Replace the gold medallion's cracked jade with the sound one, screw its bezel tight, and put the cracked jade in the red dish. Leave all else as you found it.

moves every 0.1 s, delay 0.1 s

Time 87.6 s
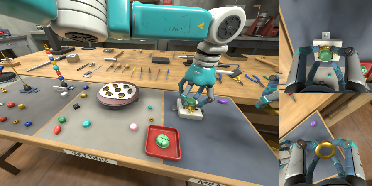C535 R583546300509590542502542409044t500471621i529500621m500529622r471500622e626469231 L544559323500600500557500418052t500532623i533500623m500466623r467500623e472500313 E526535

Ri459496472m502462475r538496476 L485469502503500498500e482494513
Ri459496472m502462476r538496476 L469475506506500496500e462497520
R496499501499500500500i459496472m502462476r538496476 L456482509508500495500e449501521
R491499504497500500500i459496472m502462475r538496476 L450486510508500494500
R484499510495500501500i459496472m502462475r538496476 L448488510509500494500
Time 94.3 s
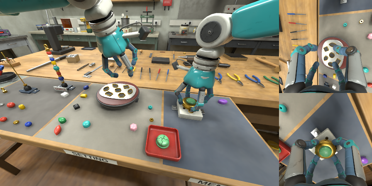C535 R547563323500600500600500491049t500468622i532500622m500531622r469500622e582486265 L487538336522591535559516421056t500535623i535500623m500465623r465500623e403492321 E526535

R500497499500476500500t500494500i505500500m500507500r492500500
R500498499500461501500t500492501i507500501m500508501e500498500
R501499500500451501500t500495501r494500501
R501499501501447501500 L500499499
R499499500501445501500
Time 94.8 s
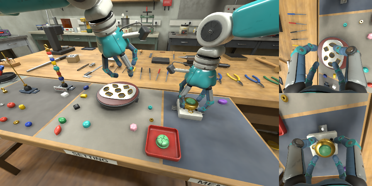C535 R547563323500600500586500551065t500461623i538500623m500538623r462500623e582485265 L487538336522591535559516421056t500535623i535500623m500465623r465500623e403492321 E526535

R500498500501445500500r499500500e499499501
R499498500501445500500
R499498500500445500500
R499499499500445501500e498500501
R499499500501445501500
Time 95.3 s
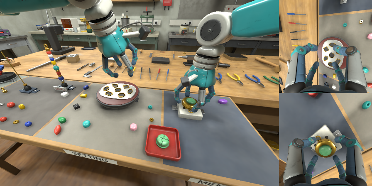C535 R547563324500600500500500600065t500461623i539500623m500539623r460500623e581486265 L487537336522591535559516421056t500535623i535500623m500465623r465500623e403492321 E526535

R499499500501445501500
R499499499501445500500
R499499500501445500500e498499500
R499499500501445500500
R498498499501444501500
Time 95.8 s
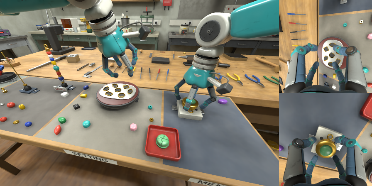C535 R547563324500600500414500551065t500461623i539500623m500539623r460500623e581486265 L487537336522591535559516421056t500535623i535500623m500465623r465500623e403492321 E526535

R498499498500445501500
R499499499501445500500e499499501
R499499499501445500500
R499499498501445500500
R500499498501445501500e501500500
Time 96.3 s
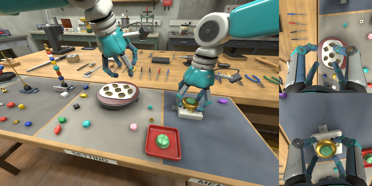C535 R546563324500600500413500451065t500461623i539500623m500539623r460500623e581486265 L487537336522591535559516421056t500535623i535500623m500465623r465500623e403492321 E526535

R500499498500445501500
R500499499501447500500
R499499498501452500500
R500498499500465500500e500498500
R500499499500483500500
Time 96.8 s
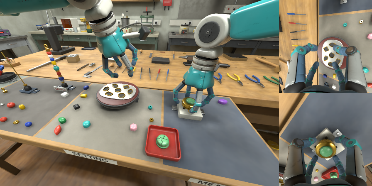C535 R546563323500600500489500401065t500461623i539500623m500539623r460500623e581487265 L487538336522591535559516421056t500535623i535500623m500465623r465500623e403492321 E526535

hold
hold
hold
Rt500508500i492500500m500492500r508500500
Rt500512500i488500500m500488500r512500500
Rt500509500i491500500m500492500r509500500
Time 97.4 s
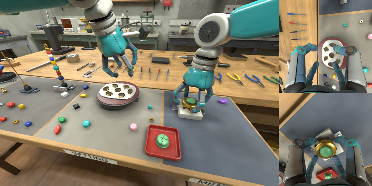C535 R546563323500600500497500400059t500464623i536500623m500536623r463500623e581486265 L487537336522591535559516421056t500535623i535500623m500465623r465500623e403492321 E526535

R500498499500503500500t500509497i486500496m500487496r514500496
R499498499500516500500t500520491i470500486m500471487r528500487
R499498500500531500500t500530483i458500473m500459474r540500474
R499498500500544500500t500530484r539500475
R499497500500552500500r538500476e499498501
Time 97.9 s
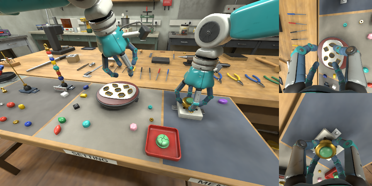C535 R546563323500600500465500406045t500471622i530500622m500529622r472500622e581486265 L487537336522591535559516421056t500535623i535500623m500465623r465500623e403492321 E526535

R499497500499554499500
R499497500499555499500
R499497500500555500500
R499497501500555500500e499498501
R499497501499555499500
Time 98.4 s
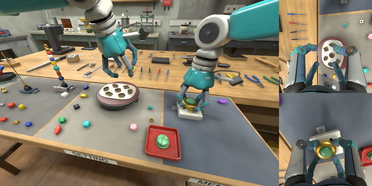C535 R547564324500600500402500481045t500471622i530500622m500529622r472500622e581487265 L487538336522591535559516421056t500535623i535500623m500465623r465500623e403492321 E526535

R499497501499555499500
R500497501500556500500
R500497501500555500500e501497500
R500497501500555499500
R500497500499556499500
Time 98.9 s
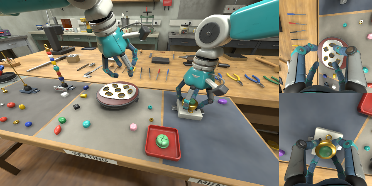C535 R547564324500600500433500575045t500471622i530500622m500529622r472500622e581486265 L487537336522591535559516421056t500535623i535500623m500465623r465500623e403492321 E526535

R501497500499555500500
R501497500499555500500e500498501
R501497500500556499500
R501497500500556499500
R501497500499555500500
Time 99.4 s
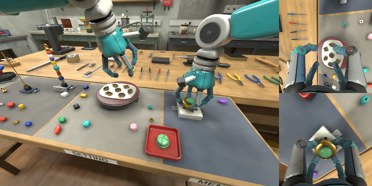C535 R547564323500600500531500595045t500471622i530500622m500529622r472500622e581486265 L487537336522591535559516421056t500535623i535500623m500465623r465500623e403492321 E526535

R501497500499555500500e500498500
R500497499499555499500
R503497497499556499500t500529484i464500477m501460474r542500475
R505498492498554499500
R504498492499546499500t500527485m500462475r545500475e504498499
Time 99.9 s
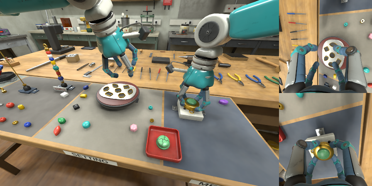C535 R546564324500600501597500525043t500472622i522500621m500528622r465500623e581486264 L487538335522591535559516421056t500535623i535500623m500465623r465500623e403492320 E526535

R502498492499528499500
hold
Rr546500474
hold
Rt500522490i474500485m500469483r537500483
R500497492t500508497i490500496m500488496r514500497
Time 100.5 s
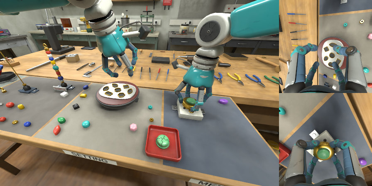C535 R547563324500600501600500491044t500471622i523500621m500528622r465500623e581485264 L487537335522591535559516421056t500535623i535500623m500465623r465500623e403492320 E526535

Rt500499500i501500500m500501500r499500500
R500497492t500498500i501500500m500502500r498500500
Rt500498500i501500499m500502500r496500500
R500497496t500497500i500500499m500503500r495500500
R500498498500497500500t500493500i508500499m500508500r494500500
R501498498500483500500t500492501i510500500r498500501
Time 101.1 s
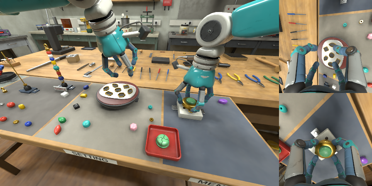C535 R547563323500600500600500491051t500467622i531500623m500532623r462500623e581485265 L487537336522591535559516421056t500535623i535500623m500465623r465500623e403492321 E526535

R501498498500468500500t500495501i511500500
R501499500500456501500i506500501
R500499501501449501500i501500501r501500500e499499500
R500499500501445500500
R500498500501445500500
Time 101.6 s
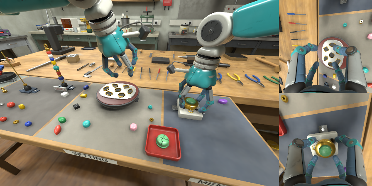C535 R547563323500600500586500551065t500461623i541500623m500539623r460500624e582486265 L487537336522591535559516421056t500535623i535500623m500465623r465500623e403492321 E526535

R499499500500445501500m500501501
R500498500501445501500e499499502
R500498500501445500500
R499498500501445500500
R498499500500445501500
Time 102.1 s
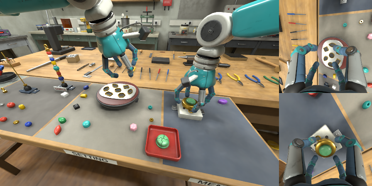C535 R547563324500600500499500600066t500461623i540500623m500540623r460500623e581485265 L487538336522591535559516421056t500535623i535500623m500465623r465500623e403492321 E526535

R499499500500445501500e498500500
R499499500501445500500
R498499499501445500500
R498499498501445501500
R499499499501445501500e500498500
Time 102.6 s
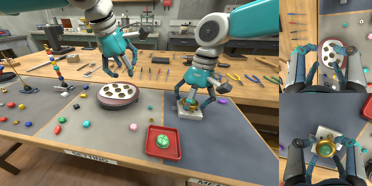C535 R547563324500600500414500551066t500461623i540500623m500540623r460500623e580486265 L487538336522591535559516421056t500535623i535500623m500465623r465500623e403492321 E526535

R499499499501445500500
R499498499501445500500
R499499498500445501500
R500499498500445501500e500499500
R499499498501445500500
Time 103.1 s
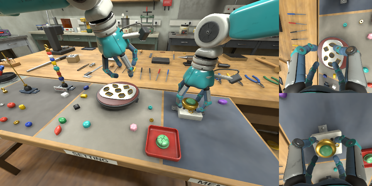C535 R546563324500600500413500451066t500461623i540500623m500540623r460500623e581487265 L487538336522591535559516421056t500535623i535500623m500465623r465500623e403493321 E526535

R499499499501446500500
R500499499501449501500
R500499498501457501500
R500499498500474500500
R500499499500491500500
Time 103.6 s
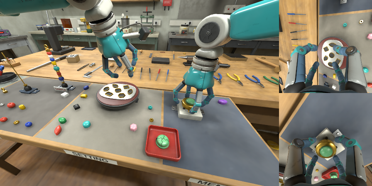C535 R546564323500600500489500401066t500461623i540500623m500540623r460500623e581487264 L487538336522591535559516421056t500535623i535500623m500465623r465500623e403493321 E526535

hold
hold
R500498499500500500500t500504500i496500500m500495500r505500500
Rt500508500i492500500m500492500r508500500e499496502
Rt500509498i486500497m500486497r514500497
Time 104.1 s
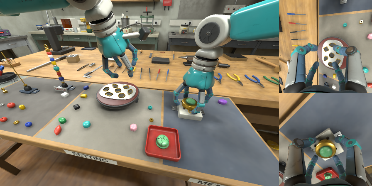C535 R546564323500600500497500400065t500461623i539500623m500540624r461500623e581487264 L487538336522591535559516421056t500535623i535500623m500465623r465500623e403493321 E526535

R500498500500503500500t500503500i497500500m500497500r503500500
R500499500500516500500t500503500i495500499m500494499r506500499
R499498500500532499500t500515495i478500492m500479492r521500492
R499498500500544499500t500527488i463500480m500463480r536500480
R499498500500551500500t500528486i461500477m500462477r537500477
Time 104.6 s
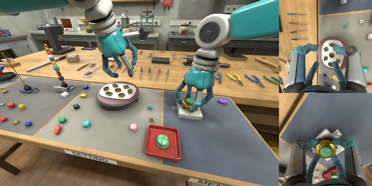C535 R546564323500600500473500404048t500469623i531500623m500530623r471500623e581486265 L487537336522591535559516421056t500535623i535500623m500465623r465500623e403492321 E526535

R499498500499554500500t500523489i465500481m500467482r532500482e498498501
R499498501499555499500t500521491i469500485m500470485r529500486
R499497501499555499500t500519492i471500487m500472487r527500488
R499497501500556500500t500518493i472500488m500473488r525500489
R500498501500556500500t500517493i473500488m500474488r524500489e500499501
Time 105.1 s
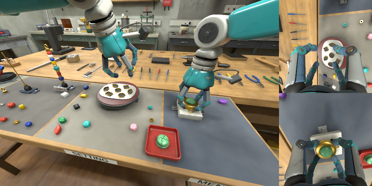C535 R547564324500600500404500471045t500471622i530500622m500529622r472500622e580487265 L487538336522591535559516421056t500535623i535500623m500465623r465500623e403492321 E526535

R500497501500555499500i473500488m500475489r523500490
R500497501499555499500t500516494i474500489m500476490
R500498501499555500500r522500491
R500497501500555500500e500498501
R501497500500555499500
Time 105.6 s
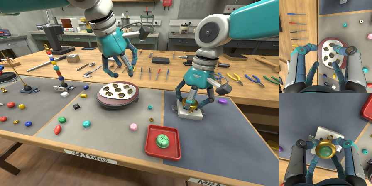C535 R547564324500600499426500567046t500470622i531500623m500529622r472500622e580487265 L487537336522591535559516421056t500535623i535500623m500465623r465500623e403492321 E526535

R501498500500556499500i475500489m501478490
R501498500499556499500
R501497500499555500500e500498500
R501497500500555499500t500516494i476500490m501478491r521500491
R501497499500555499500m501479491
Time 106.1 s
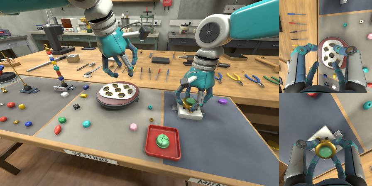C535 R547564323500600500521500598046t500470622i530500622m500529622r472500622e581486265 L487537336522591535559516421056t500535623i535500623m500465623r465500623e403492321 E526535

R501497499499556500500m501479492
R501497499499556500500m501479492e501499500
R500498499499554499500m501479492
R500498499500550499500
R500498499500544499500e501498500
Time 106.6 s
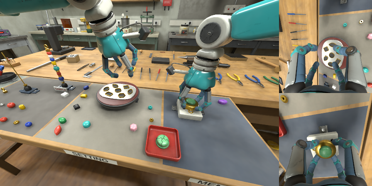C535 R547564323500600500594500533046t500470622i530500622m500529622r471500622e581486265 L487538336522591535559516421056t500535623i535500623m500465623r465500623e403492321 E526535

R500497499499527500500
hold
hold
hold
Rt500508498i488500497m500489497r511500497
R501496499t500501500i499500500m500499500r501500500
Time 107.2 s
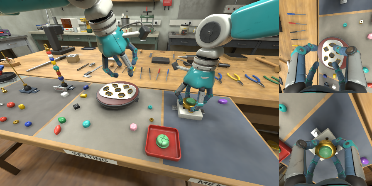C535 R547564323500600500600500491046t500470622i530500622m500529622r471500622e581486265 L487537336522591535559516421056t500535623i535500623m500465623r465500623e403492321 E526535

Rt500498500i501500500m500501500r499500500
R500496499500498500500t500498500i502500500m500503500r498500500
R500496499501484500500t500497500i503500500m500504500r497500500
R500498499501468500500t500494500i507500500m500507500r492500500
R501499499500456501500t500493500m500507500r492500500
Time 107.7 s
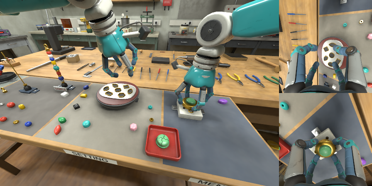C535 R547563323500600500600500502052t500467623i533500623m500532622r468500623e582485265 L487537336522591535559516421056t500535623i535500623m500465623r465500623e403492321 E526535

R500499500500449501500t500495500e499499500
R500499500501445501500r497500500
R499499500501445500500
R499499500501445500500
R499498500501445501500m500501501e498499502
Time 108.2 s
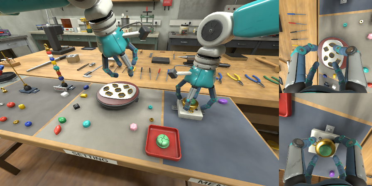C535 R547563323500600500558500582065t500460623i539500623m500539622r461500623e582486265 L487537336522591535559516421056t500535623i535500623m500465623r465500623e403492321 E526535

R499498500500445501500
R500498500501445500500
R499499500501445500500
R499499500501445501500e498499501
R498499500500445501500
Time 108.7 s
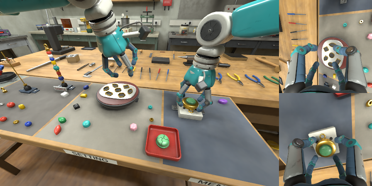C535 R547563324500600500459500591066t500460623i539500623m500540623r461500623e581486265 L487537336522591535559516421056t500535623i535500623m500465623r465500623e403492321 E526535

R499499500501445500500
R498499498501445500500
R499499498501445501500e501499500
R499499499501445501500
R499499499501445500500
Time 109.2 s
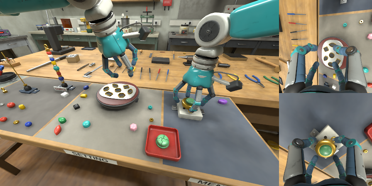C535 R546563324500600500401500512066t500460623i539500623m500540623r461500623e581486265 L487538336522591535559516421056t500535623i535500623m500465623r465500623e403492321 E526535

R499499498501445500500
R499499498501445500500e500499500
R500499499500445500500
R499499499500445501500
R499499498501450501500e502499500
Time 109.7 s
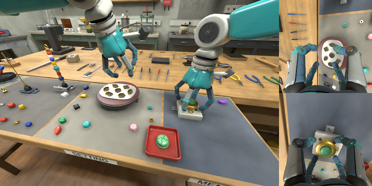C535 R546564324500600500440500420066t500460623i539500623m500540623r461500623e580487265 L487538336522591535559516421056t500535623i535500623m500465623r465500623e403492321 E526535

R500499498501457500500
R501498499500474500500
R500498499500490500500
hold
hold
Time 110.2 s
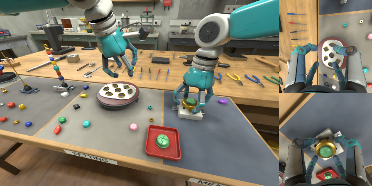C535 R546563323500600500497500400066t500460623i539500623m500540623r461500623e581486265 L487537336522591535559516421056t500535623i535500623m500465623r465500623e403492321 E526535

Rt500504500i496500500m500496500r504500500
Rt500508500i493500500m500492500r507500500
Rt500509498i487500498m500486497r513500498
R500499499500503500500t500502500i498500500m500497500r502500500
R499499500500517500500t500504500i496500500m500496500r504500500
R499498500500532500500t500511497i484500495m500484495r515500496
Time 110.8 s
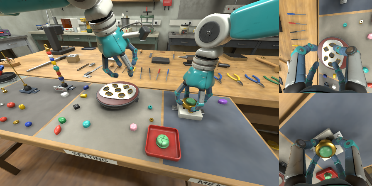C535 R546564323500600500496500400050t500468622i532500622m500531622r469500622e581486265 L487537336522591535559516421056t500535623i535500623m500465623r465500623e403492321 E526535

R499498500500544500500t500525490i466500484m500466483r533500484
R499498500499551500500t500530483i458500473m500458472r540500474e498498501
R499498500499554499500t500526487i462500478m500463478r534500480
R499498500499555499500t500522490i466500483m500467483r530500485
R499497500500555499500t500519492i469500485m500469485r526500487
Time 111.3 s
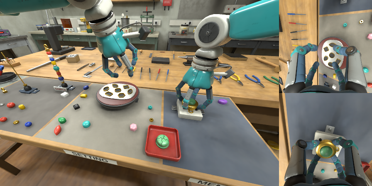C535 R546564324500600500424500435045t500472622i531500622m500530622r473500621e580486265 L487538336522591535559516421056t500535623i535500623m500465623r465500623e403492321 E526535

R499497500500555499500t500518492i470500486m500471486r525500488e500498500
R499498500500555500500t500517493i471500487m501472487r524500489
R500498500500555500500i472500488m501473488r523500490
R500497500499555500500t500517493m501474488e499498501
R500497500499556500500m501473488
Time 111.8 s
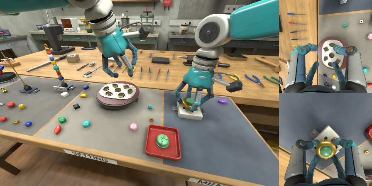C535 R547564324500600500405500532046t500471622i531500623m500529622r472500622e581487265 L487537336522591535559516421056t500535623i535500623m500465623r465500623e403492321 E526535

R500498500500555499500
R500498500500555499500t500518493i471500487m501474488
R500497500499555499500i470500486m501474487e499499500
R500497499499555500500t500520492m501473488r524500489
R500498499500555500500m502474488
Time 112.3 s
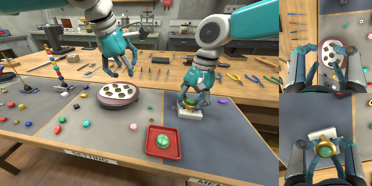C535 R547564324500600500479500598046t500470622i531500623m500529622r472500622e581486265 L487537336522591535559516421056t500535623i535500623m500465623r465500623e403492321 E526535

R500498499500556499500m502474488e500499500
R500497499499555499500m502474488
R500497499499554500500t500519492m502475488
R500497499500551500500m502475488e502498500
R500498499500544499500i471500487m502474489
